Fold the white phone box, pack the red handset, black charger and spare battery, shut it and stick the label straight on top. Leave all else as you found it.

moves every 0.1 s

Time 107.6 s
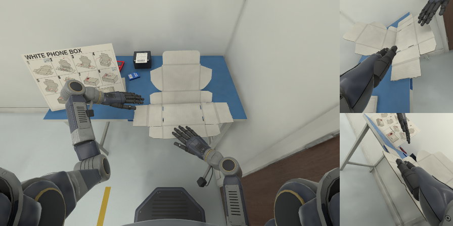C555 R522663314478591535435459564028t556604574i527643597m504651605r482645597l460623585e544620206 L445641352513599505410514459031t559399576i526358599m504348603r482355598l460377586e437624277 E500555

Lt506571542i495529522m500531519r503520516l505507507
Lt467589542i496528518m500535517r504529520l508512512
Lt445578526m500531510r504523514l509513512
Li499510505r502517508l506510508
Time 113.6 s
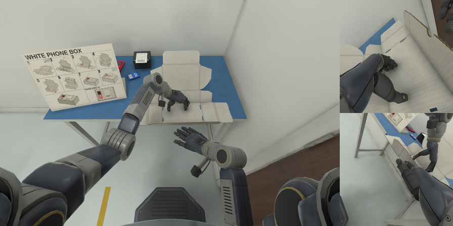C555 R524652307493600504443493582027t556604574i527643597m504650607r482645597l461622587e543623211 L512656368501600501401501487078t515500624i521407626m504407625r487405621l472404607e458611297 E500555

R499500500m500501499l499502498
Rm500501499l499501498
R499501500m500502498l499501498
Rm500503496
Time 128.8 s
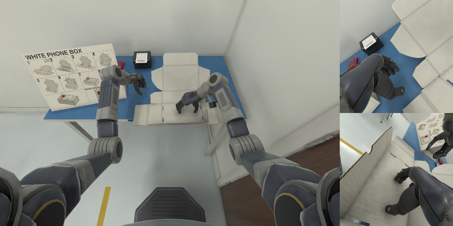C555 R526656365500600501400500502071t515503624i524589625m506588625r490540566l478539560e566614294 L462641391522598499482504402042t515482625i521425626m504425625r488424621l473422609e448615292 E500555

Rt500502500
Rm500501501
R501508498
Rt499503500 L501500500
Rm500502501 L501500501
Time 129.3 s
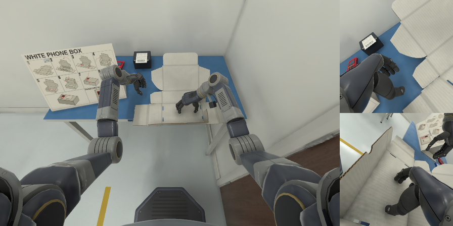C555 R526656365499600501400499502071t515503624i524589625m507588625r490540566l478539560e566614294 L462641391522598499482503402042t515482625i521425626m504425625r488424621l473422609e448615292 E500555

hold
L500500500
Rm499502501
Rt499504500
Ri500499500 L505506500499500498500
L514517500499502494500
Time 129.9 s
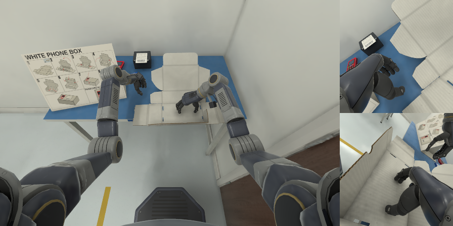C555 R526656365499600501400499502071t515503624i524589625m506589625r490540566l478539560e566614294 L463642391523597499482503402042t515482625i521425626m504425625r488424621l473422609e448615293 E500555

L520524498499503492500
Rt499505501m499502502 L519523494498502492500
L515514486499501494500
L510503475
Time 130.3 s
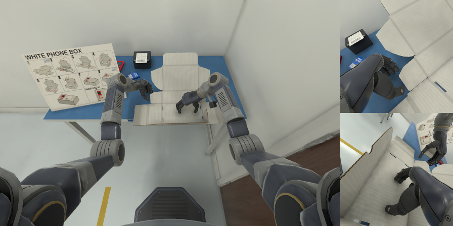C555 R526656365499600501400499502070t515504624i524589625m506589625r490540566l478539560e566614294 L471651388534594496479503402042t515482625i521425626m504425625r488424621l473422609e450618289 E500555

Rt498505500 L507496468500499500500
Rm500503501 L508494466500497500500
L511494466501496499500
L514493468501496500500
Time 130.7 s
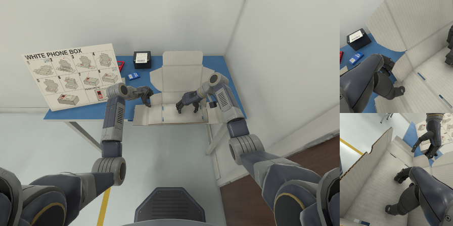C555 R526656365499600501400499502070t515504624i524589625m506589625r490540566l478539560e566614294 L475649374534594499483505402042t515482625i521424626m504425625r488424621l473422609e451626276 E500555

Rt498505500 L519493473501495500500i501502499
L526493481501494500500
L529494493503492500500i501503499
Rt498506501 L530495505506491500500
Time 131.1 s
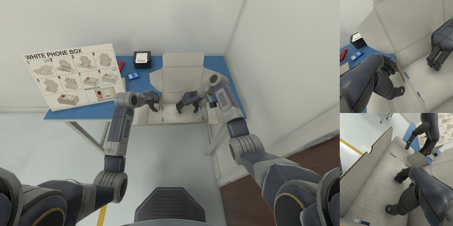C555 R526656365499600501400499502070t515504624i524589625m506589625r490540566l478539560e566614294 L485646366534594505493508401042t515482625i521425625m504425625r488424621l473422609e453629267 E500555

L529498514508489501500
L528502519509488502500
L525507520510489502500
L521511519508491502500i500499501
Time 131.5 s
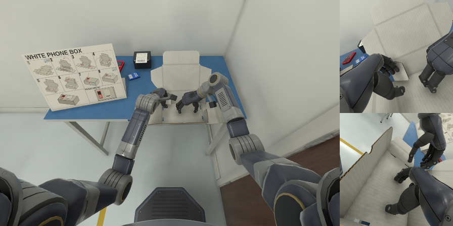C555 R526656365500600501400500503070t515504625i524589625m506589625r490540566l478539560e566614294 L496646373530593521508519402041t515482625i521427625m504425625r488424621l473422609e457628267 E500555

L514510513505495501500
Rt499503500i500499500m500499500r500500499 L506504506503498500500i500498501
Rt500506500i500496500m500496500r500500498l501500498 L494497498499502500500
Rt500508500m500495500r500500497 L482490490493507499500
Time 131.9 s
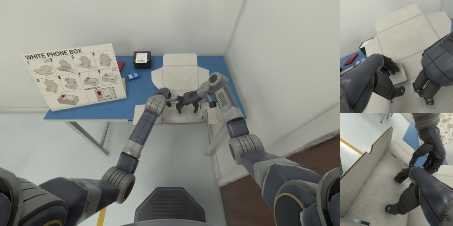C555 R526656365500600501400500503069t515504625i524588625m507589625r490540566l478539559e566614294 L499648377527592527512525404042t515482625i521425626m504425625r488424621l473422609e458628268 E500555

Rr500500497l501501497 L473487488490511498500
Rt500507500i500498500m500497500r500500497 L469489490489513497500
Rt500505500i500499500m500498500r500500497l500500498 L469490488490513499500t500503500i500496500m500496500r500497500l500497500
Rt500504500m500499500l500500498 L473488481492511502500
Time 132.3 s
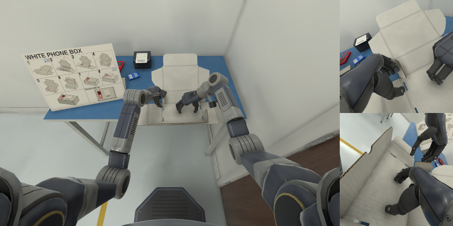C555 R526656365500600501400500502070t516503624i524587625m507588625r491540562l479540556e566614294 L487643371533594508496510401043t515482625i521424626m504424625r488424621l473421609e454628270 E500555

Ri499500500r499501498 L477486471493509505500t500507500i500493500m500492500r500493500l500493500
Rt499504500i500501500r499501500 L480484463494507507500t500506500r500494500
Rt499503500l500500501 L482483457497505506500t500506500i500495500m500495500r500494500l500495500
Rr500500502l500500502 L484481453499503504500r500497500
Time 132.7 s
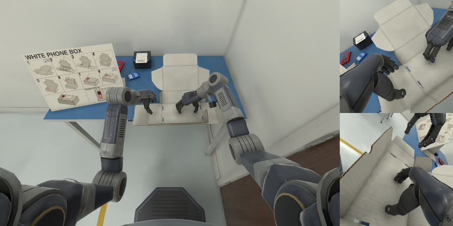C555 R526656365500600501400500502070t516503624i524587625m507589624r490540561l479540555e566614294 L478637356526597498485502401057t515489625i521417626m504417625r488417621l472414609e452629266 E500555

Rm500500501r500500502 L487485449501502502500
Rr500500502 L492492445502501500500
Rl501499501 L496499443503500499500
Rr500500501 L498503444503500499500
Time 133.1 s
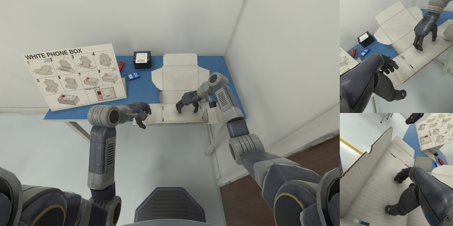C555 R526656365499600501400499502070t516503624i524587625m507589625r490540563l479540557e566614294 L474632332525597502483506402060t515491625i521416626m504416625r488415621l472413609e450632246 E500555

Rr500500501l500500501 L501513454503500500500
Ri500501500l500500501 L504528472503500500500
R501508498t500502500r500500501 L506535490502500499500
L505532505502500499500
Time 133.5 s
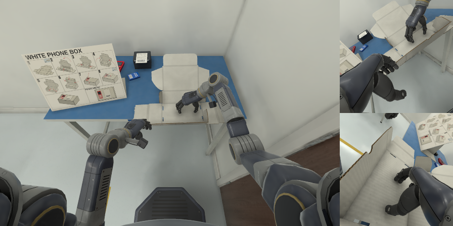C555 R526656366499600501400499502070t515503624i524588625m507589625r490540564l478539558e566614295 L476642320525597506483511402060t515491625i521416626m504416625r488415621l472413609e448628222 E500555

L503521518
L502508529
L502499534
L505494533
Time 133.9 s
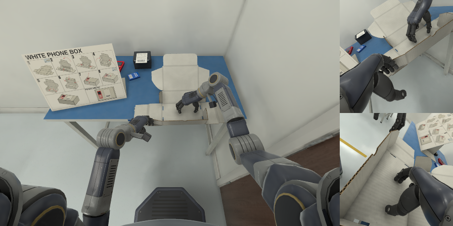C555 R526656366499600501400499502070t516503624i524587625m507589625r490540565l479539558e566614294 L477648329526596507483512402060t515491625i521416626m504416625r488415621l472413609e448631231 E500555

L512492529
L522494522
L521496514501499501500
L512498505
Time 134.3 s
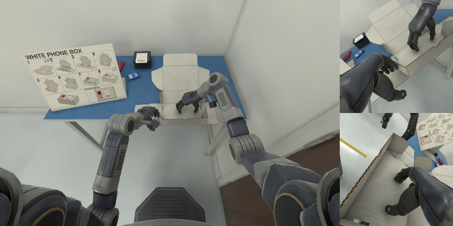C555 R526656365499600501400499502070t516503624i524587625m507589625r490540565l479539558e566614294 L484645341525597508484512402060t515491625i521417626m504416625r488415621l472413609e449632243 E500555

Li500498499
hold
L500500500
L507500501500498502500t500499500i500499500m500501500r500501500
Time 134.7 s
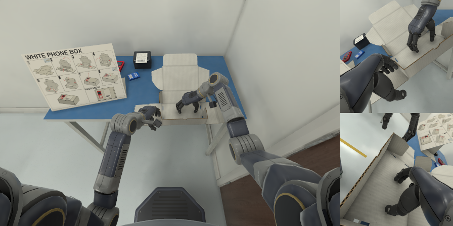C555 R526656365499600501400499502070t516503624i524588625m507589625r490540565l479539558e566614294 L485645341525597508484512402060t515491625i521416625m504416625r488415621l472413609e449632243 E500555

L519501501499492505500i501500500
L523500501499490506500t500498500i500502500r500503500l500503500
L519499501499492505500t501489499i500507500m500503500
L513499502499495503500t501479497i500512499m500506499r500504500l500505500
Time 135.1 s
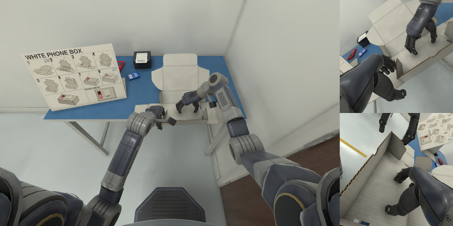C555 R526656365499600501400499502070t516503624i524588625m507589625r490540565l479539558e566614294 L492645341517598509495510401055t515488624i520418625m504417625r488418622l472416609e450632248 E500555

L508500502499497502500t503466492i500518498m500510498r500503500
L506500502498498501500t502474494i500516498m500511499r500505500l500505500
L506500502498499500500t499511502i501497501m500502501
L507499502498499500500t499513504i501496501m500497501r500506500l500506500
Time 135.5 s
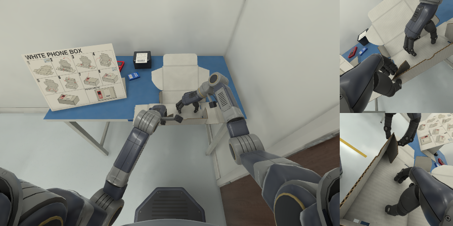C555 R526656365499600501400499502070t516503624i524588625m507589625r490540565l479539558e566614294 L495645342515599508499508400017t516462620i520433624m504428624r488422622l472420609e451632252 E500555

L506500502498499500500t500508503i500497501m500497501r500508500l500508500
L505500501498499500500t501492499i500505500m500501500
L505500501498498500500t501487497i500507499
L505500501t501486496i500508498m500503499
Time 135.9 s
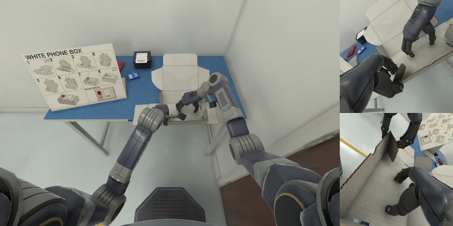C555 R526656365499600501400499502070t516503624i524588625m507589625r490540565l479539558e566614294 L497645343515599505501505400028t515471623i521431625m504426625r488430622l472429609e452631255 E500555

L505500501499498500500t501490497
L505500500499497500500t502491498i500506499m500502500
L505500500499497500500t502491498i500506499m500502500
L505501500499498500500t502490497i500506499m500502500
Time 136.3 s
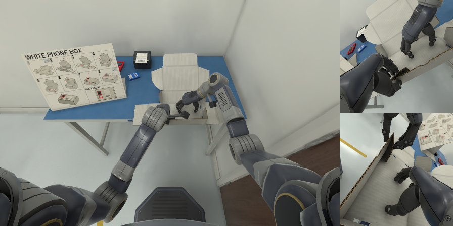C555 R526656365499600501400499502070t516503624i524588625m507589625r490540565l479539558e566614294 L499645343514599504505503400016t515463621i521437624m504428624r488430622l472429609e453631257 E500555

L504501500499498501500t502488495i500506498m500503499
L504500500500498500500t502487494i500507497m500504498
L503500500500499500500t502486494i500508497
L501499499
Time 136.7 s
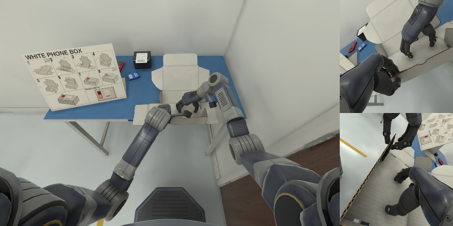C555 R526656365499600501400499502070t516503624i524587625m507589625r490540565l479539558e566614294 L500646343514599503508502400007t515458619i521439623m504432623r488430622l472429609e454631258 E500555

L499499500501502500500t503485495i499513496m500506500r500506500l500505500
L497499500501503500500t501493497i500507498m500503500r500503500l500503500
L496499500501503500500t500501500i500501500m500499500r500499500l500499500
L494499500501503500500i500500499m500496500r500496500
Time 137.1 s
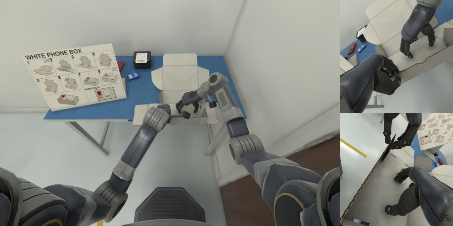C555 R526656365499600501400499502070t516504624i524588625m507589625r490540565l479539558e566614294 L500645343514599504504504400006t516458620i521438624m504435623r488433622l472432609e453631257 E500555

L493499500t499502499i500499499m500495500r500495500l500495500
L493499500501502500500t499499499i500501499m500499500r500499500l500499500
L494500500501503500500t499499499i500499500m500498500r500498500l500498500
L493500500501502500500t499511501i500492501m500492501r500493500l500493500
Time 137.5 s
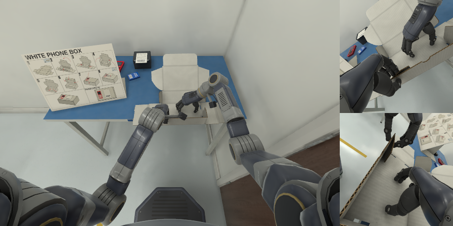C555 R526656365499600501400499502070t516504624i524588625m507589625r490540565l479539558e566614294 L497645343514599505501505400012t515461620i521437623m504432623r488429622l472428609e452631255 E500555

L492499500501502500500t499518503i500487502m500492502r500495500l500494500
L490499499502502499500t499523503i500485502m500492502r500495500l500494500
L488500498502502499500t500521502i500488501r500497500l500496500
L487500498502502500500t501512502m500495501r500495500l500495500
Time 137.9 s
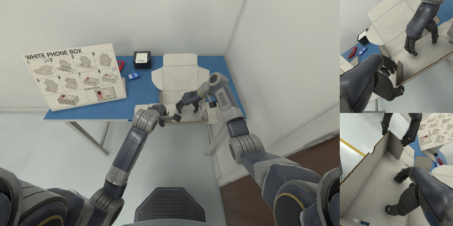C555 R526656365499600501400499502070t516503624i524588625m507589625r490540565l479539558e566614294 L493645343515599507498507400042t514480623i521423625m504423625r488424622l472421610e451632251 E500555

L487500498503502500500t501504501
L489492496r500497500
L492479493i500501500
L495470490
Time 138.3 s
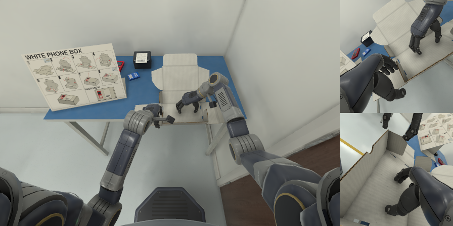C555 R526656365499600501400499502070t516503624i524588625m507589625r490540565l479539558e566614294 L488640341515598510496510401054t515487624i521418625m504419625r487419622l472417610e450632249 E500555

L495469489
L490476485501501500500
L483486478501503501500
L476499470502504502500
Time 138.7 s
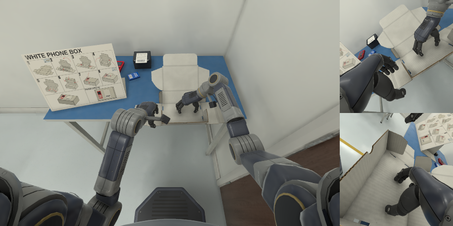C555 R526656365499600501400499502070t516503624i524588625m507589625r490540565l479539558e566614294 L483630334515598511494512401053t515487624i521419625m504419625r487419622l472417610e449632247 E500555

L469510465503505502500
L465516461503506501500
L464518459503506501500
L472513468503505502500
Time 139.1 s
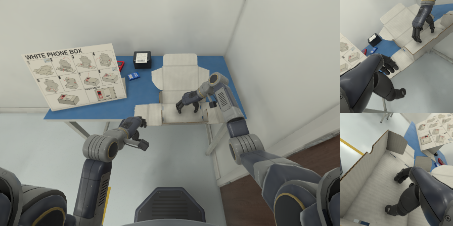C555 R526656365499600501400499502070t516503624i524588625m507589625r490540565l479539558e566614294 L469636317514598514485516402053t515487624i521419625m504419625r487419622l472417610e447627217 E500555

L487506485
hold
hold
hold
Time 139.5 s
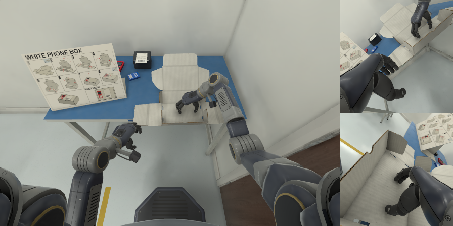C555 R526656365499600501400499502070t516503624i524588625m507589625r490540565l479539558e566614294 L466637313513598516483518403053t515487624i521419625m504419625r487419622l472417610e447624210 E500555

hold
Li500499500
Lt516494501i501489500m500496501r500499500
Lt542471493i502471495m500480502r499489500l499496499
Lt553448477i504449481m500455496r498467497l495484495
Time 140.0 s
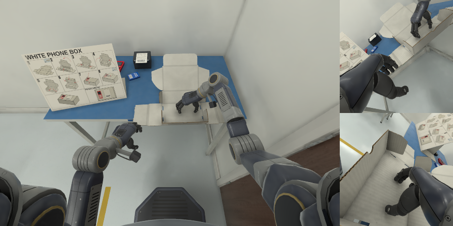C555 R526656366499600501400499502070t516503624i524588625m507589625r490540565l479539558e566614294 L466637314513598515483517403055t532481625i522407625m504413627r487416622l472416609e447624211 E500555

Lt538431460i505452475m500440481r496449485l492474488
Lt505434454i503471482m501450476r496454480l490468480
Lt485455468i502489491r498474484
Lt485478484i501494493m500489490r499489491
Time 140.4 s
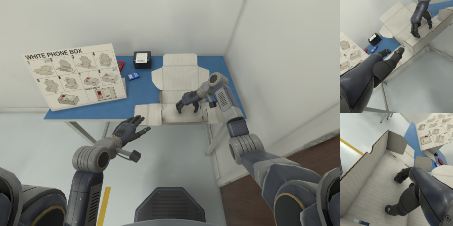C555 R526656366499600501400499502070t516503624i524588625m507589625r490540565l479539558e566614294 L466637314513598515483517403037t570410582i526361602m504353608r483365607l463387595e447624211 E500555

Lt493494497r499493494l498494494
L500503499t496498500i500497496m500498498r499494495l499497496
L499520497501499501500t496499502r500496496
L498539494502497503500t497499501
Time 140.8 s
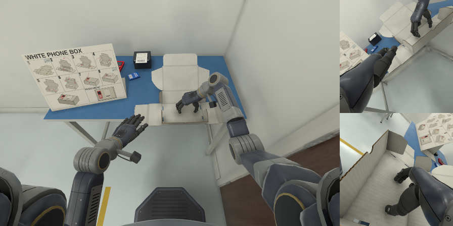C555 R526656365499600501400499502070t516503624i524588625m507589625r490540565l479539558e566614294 L465639313513598516483518403030t557397574i527357597m504346602r482355598l460378586e446622208 E500555

L498547491503497504500t499499500l500501501
L499546492503497504500r500501500l500498497
L501543495503496503500t499499499
L504540498503494502500t498499500r500501500
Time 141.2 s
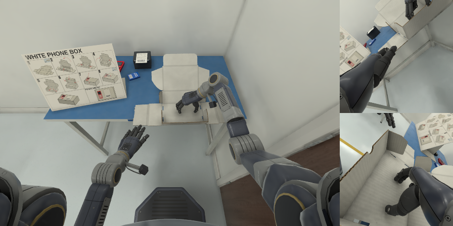C555 R526656366499600501400499502070t516503624i524588625m507589625r490540565l479539558e566614294 L465661310506598520488521403029t556396574i527357597m504346602r483359602l461380589e447615198 E500555

L506536500502493502500t501500500r499496495
L508532503502494502500
L506523510502495502500
L503513517t499500500
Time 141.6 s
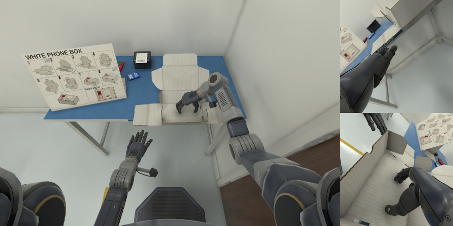C555 R526656366499600501400499502070t516503624i524588625m507589625r490540565l479539558e566614294 L467675312501597524496524403030t557396574i527357597m504346602r482358601l461380588e457616199 E500555

L500505522501499500500r500501500
L499501524t499500500
L499499525r500497496
L499496523
